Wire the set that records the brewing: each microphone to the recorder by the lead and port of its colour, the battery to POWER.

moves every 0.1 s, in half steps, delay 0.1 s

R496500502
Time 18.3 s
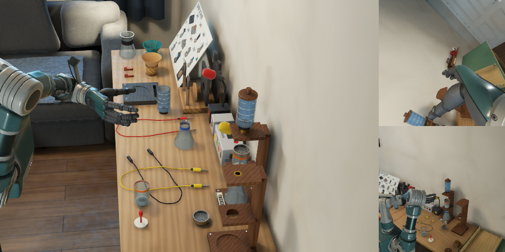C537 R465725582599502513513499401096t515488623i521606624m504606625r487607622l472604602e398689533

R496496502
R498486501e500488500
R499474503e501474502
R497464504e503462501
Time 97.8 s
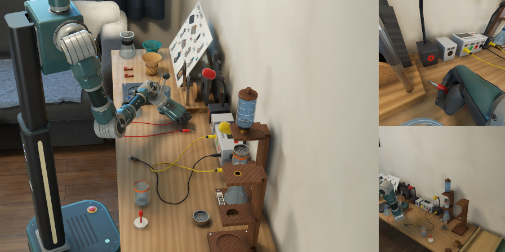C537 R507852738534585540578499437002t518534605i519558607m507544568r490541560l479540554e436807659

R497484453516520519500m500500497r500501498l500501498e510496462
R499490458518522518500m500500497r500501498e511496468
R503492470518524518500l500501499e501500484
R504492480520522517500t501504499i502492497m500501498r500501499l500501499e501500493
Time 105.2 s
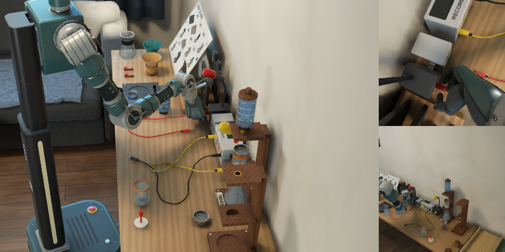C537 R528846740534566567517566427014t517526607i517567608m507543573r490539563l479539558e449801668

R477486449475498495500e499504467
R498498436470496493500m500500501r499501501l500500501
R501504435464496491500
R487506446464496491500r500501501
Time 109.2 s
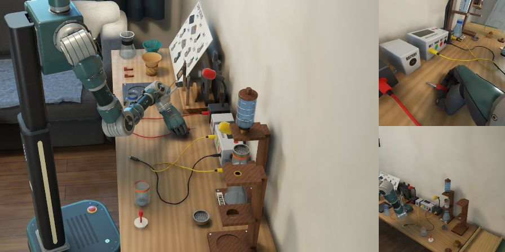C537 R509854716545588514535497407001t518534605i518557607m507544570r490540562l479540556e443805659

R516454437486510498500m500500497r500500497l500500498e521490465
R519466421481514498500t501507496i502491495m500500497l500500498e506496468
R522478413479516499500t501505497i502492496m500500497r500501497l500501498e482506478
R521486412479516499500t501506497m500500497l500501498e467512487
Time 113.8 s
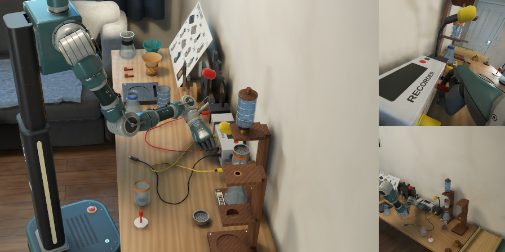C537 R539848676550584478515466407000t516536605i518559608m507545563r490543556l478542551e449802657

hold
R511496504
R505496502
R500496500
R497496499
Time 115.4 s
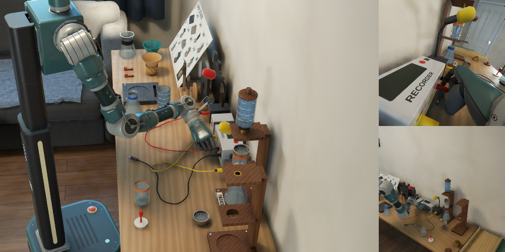C537 R538848676550583478516466407005t517533605i518561608m507545563r490543556l478542551e448803656

Rt500495501m500499509r500498507l501498505
Rt500500499i500501500l500499503
R494492501m499501505r500500504l501498504
R490480498r500500502l501499503
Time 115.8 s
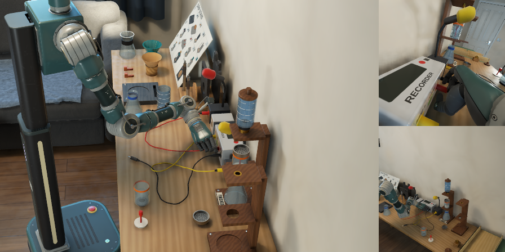C537 R538848676550583478516466407014t517526607i517567608m507543571r490541562l479540555e448803656

R482472495502492499500r500500502
R470472493503482501500m500500501r500500502l500500502e473506442
R460482491503472501500r500500502e464504422
R457492490503464501500
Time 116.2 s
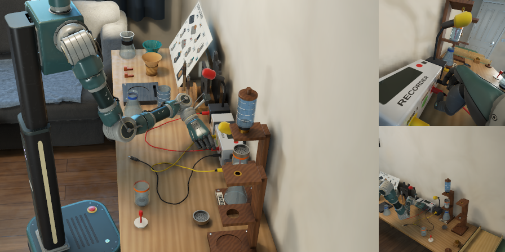C537 R535843675551584482522467408013t517527606i517567608m506544574r490541565l479539558e444804649

R456500493505460502500l500500501
R458502492505460502500
R460502491505462502500
R460502491504462503500
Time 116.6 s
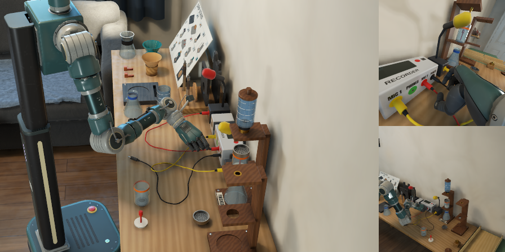C537 R526842673553585499546470417013t517527606i517567608m506543574r490541566l478539560e435803631

R458502492504460503500e479464412
R459502494504460503500e484456414
R459502494504460503500e487452419
R461500493504462504500e491448424
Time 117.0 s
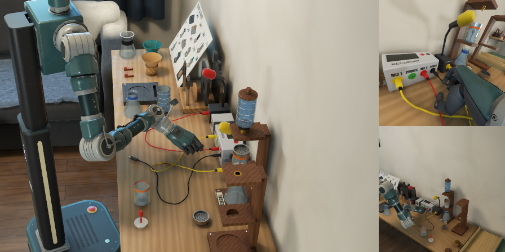C537 R518843672549586516569473433013t517527606i517567608m506543574r490541566l478539560e430796613

R460502491503462505500e497442426
R461502493502460504500e502438432
R461502493502460504500e507434437
R461502493503462505500
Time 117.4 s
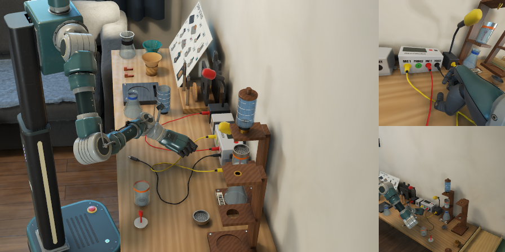C537 R509844670539587531586477455013t517527606i517567608m506543574r490541566l478539560e429784597

R462502494503462505500
R462502494501460506500
R463502494501460506500
R463502494503462505500
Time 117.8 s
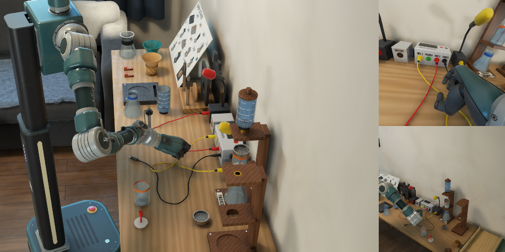C537 R501845669525588541596481482013t517527606i517567608m506543574r490541566l478539560e432771587

R463502494503462505500
R462502494502460504500e516450479
R462502494500460504500e514456482
R462502494501462506500e505466487
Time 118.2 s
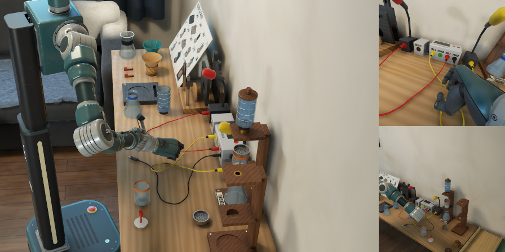C537 R492845668510588547598484510013t517527606i517567608m506543574r490541566l478539560e435760582

R464502495501462506500
R464504495500460504500
R463504498500460504500
R462502499500462504500
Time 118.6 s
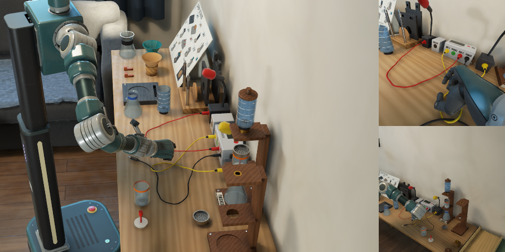C537 R484846666492588548592488538013t517527606i517567608m506543574r490541566l478539560e435754579

R463502498498462505500
R463502498498460505500
R463502498497460504500
R462502499497462504500e504504503
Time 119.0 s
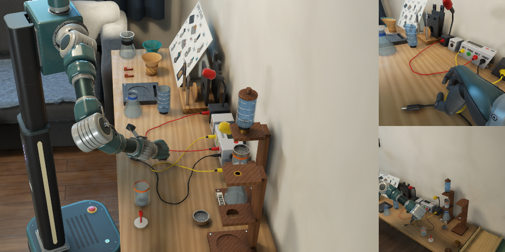C537 R475847665476588542577492563013t517527606i517567608m506543574r490541566l478539560e434753579

R463502498497464504500
R466502499498466505500
R473502500497470504500
R480500501499480503500
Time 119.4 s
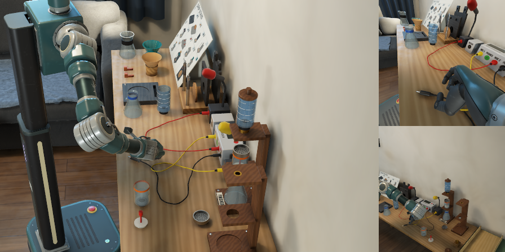C537 R467847664463587532558495581013t517527606i517567608m506543574r490541566l478539560e436753579

R489500501498490501500
R495500503
hold
hold
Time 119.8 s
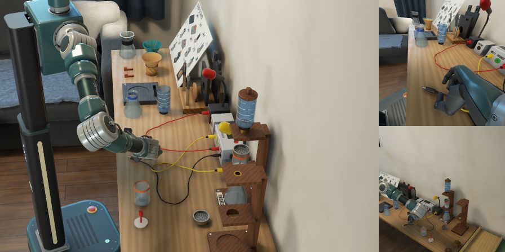C537 R465847664459587527550496587013t517527606i517567608m506543574r490541566l478539560e438753580

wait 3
R499500503
hold
R499500503
hold
hold
R488508508500498500500
R478518515
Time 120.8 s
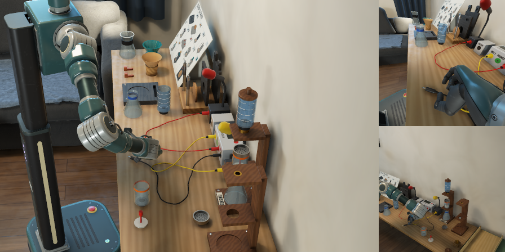C537 R464848664459587527550496587013t517527606i517567608m506543574r490541566l478539560e438753580

R469530520502498499500
R464536522
R473534518500498500500
R487526509
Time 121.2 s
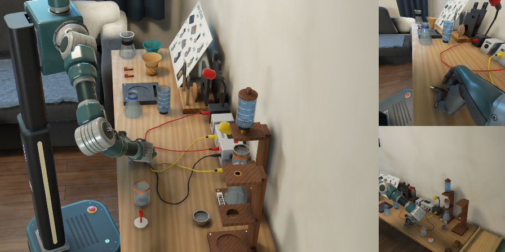C537 R458854668459587527548495587013t517527606i517567608m506543574r490541566l478539560e435759581

R497514504
hold
R498504501
hold
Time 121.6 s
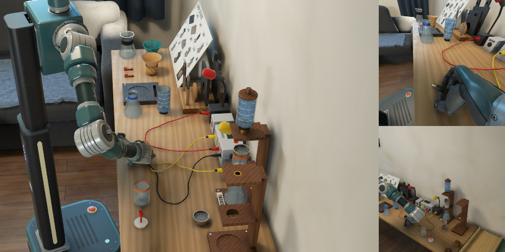C537 R457857668459587527548496588012t518528605i517567608m506543574r490541566l478539560e434762583

Rt499502501i500497500
Rt499504501i500495500
R498502501
Ri501495500
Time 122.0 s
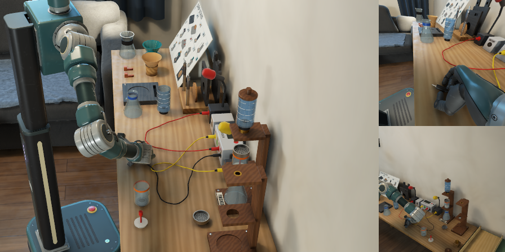C537 R457857668459587526548496588009t518529606i518564608m506543574r490541566l478539560e435762583

Rt499502501i501495500
Rt499502501i501495500
Rt499503501i500495500
Ri500495500
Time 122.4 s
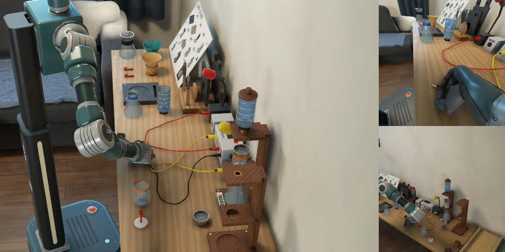C537 R457857668459587526548496588004t519532606i519559608m506543574r490541566l478539560e435762583

Rt499503500
Rt499502499i501496498r500500499
Rt500509495i502490494m500500497r500500497l501501498
Rt501515492i503485490
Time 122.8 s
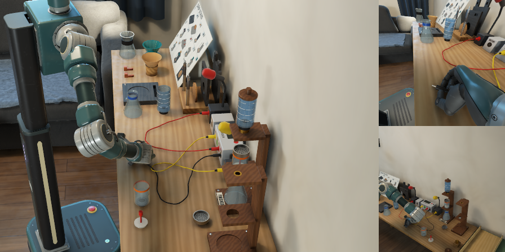C537 R457857668459587527548496588001t519533606i519556608m506543574r490541566l478539560e435762583

R499500503t501515492i503485490m500500497r500500497l501501497
R499488503i503485491m500500497r500500497l501500497
R502476504500502500500m500500497
R511472508502512504500t500511495i502489494m500500497r500500497l500500498
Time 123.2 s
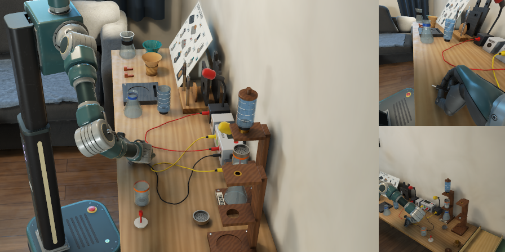C537 R457855668459587527548496588000t519534606i519555608m506543570r490541562l479540556e435762582

R519476515502524508500t500506497i501493496m500500497r500500497l500500498
R526486521502532508500m500500497l500500498
R529494523502534508500m500500497r500501497l500501498
R529496523501536511500m500500497l500501498
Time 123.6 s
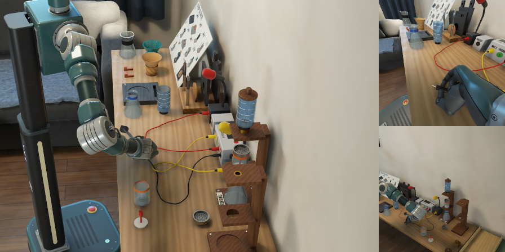C537 R462851672460585535563498577000t518534606i519556608m506544566r490541559l479540554e437758581

R528496524501536511500
R528498526502534508500m500501498r500501498l500501499
R528498526502532508500
R528496526502534508500
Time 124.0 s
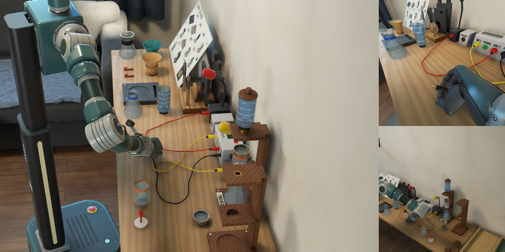C537 R469851677465581546581502559001t518534606i519556608m506544563r490542557l478541552e443757583

R529496523501536506500
R527496523499536507500
R525498523500536509500
R526498525502536508500
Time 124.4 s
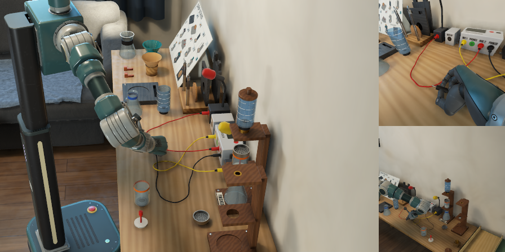C537 R476850682473579555593507536001t518534606i519556608m506545563r490542556l478541551e453755587

R526498525501534506500
R528496524501534506500
R528496524501536506500
R528496524501536506500
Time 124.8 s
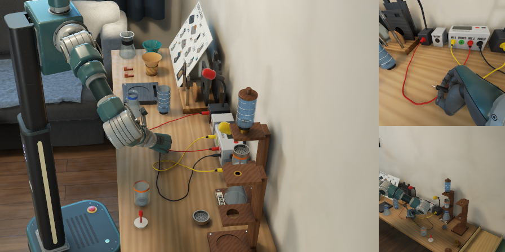C537 R482849687484577562599512511001t518534606i519556608m506545563r490542556l478541551e455759590

R527496527501536506500
R528496526501536506500
R528496524501536506500
R528496524499536507500
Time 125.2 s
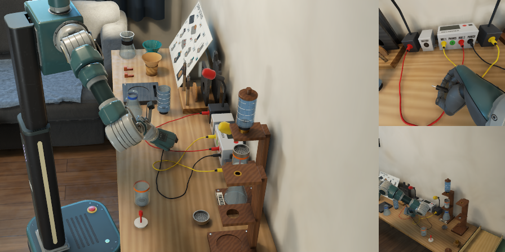C537 R489849693497576565597517484001t518534606i519556608m506545563r490542556l478541551e456766595

R526498525498536505500
R528496526500536504500
R527496527501536506500e508534539
R527496527501536506500e510534542
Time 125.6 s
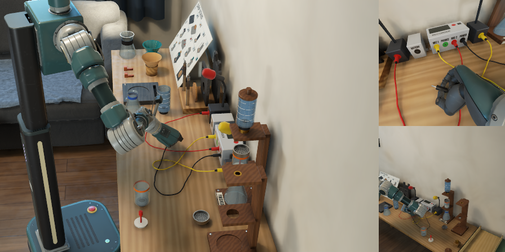C537 R496848698511576564589522459001t518534606i519556608m506545563r490542556l478541551e457774601

R526498525501536506500
R528498524501536506500
R528496526501536506500
R528496526502536508500
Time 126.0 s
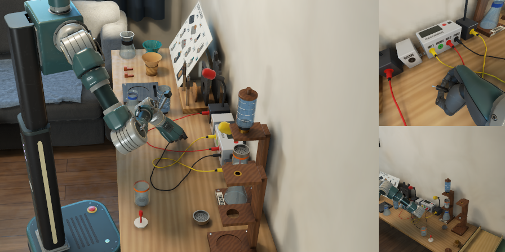C537 R503848703524576560573527437001t518534606i519556608m506545563r490542556l478541551e458782611

R527494527500534509500e492542555
R528494526500534509500e481548561
R526496525502536508500e478546564
R528496524502536508500e481540570
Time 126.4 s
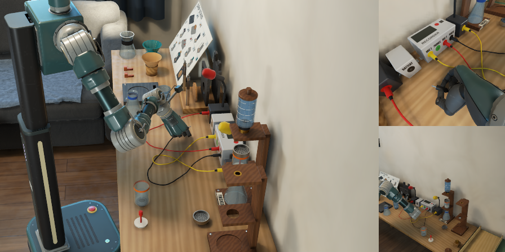C537 R509847708533578553553532421001t518534606i519556608m506545563r490542556l478541551e456791623

R528496524502536508500e484536575
R528496526503536510500e492528575
R528496526503534510500e496520578
R528496526500532509500e493516581
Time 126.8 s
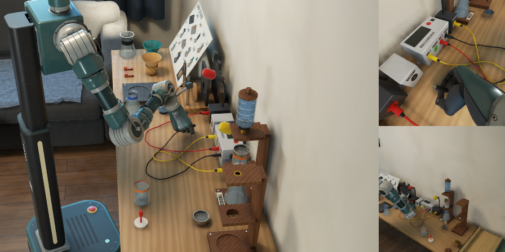C537 R516846713540579545528537411001t518534606i519556608m506545563r490542556l478541551e453798639

R527500523500530509500e492512580
R528504515501520506500e493508562
R524508508501510502500e498502537
R515506504
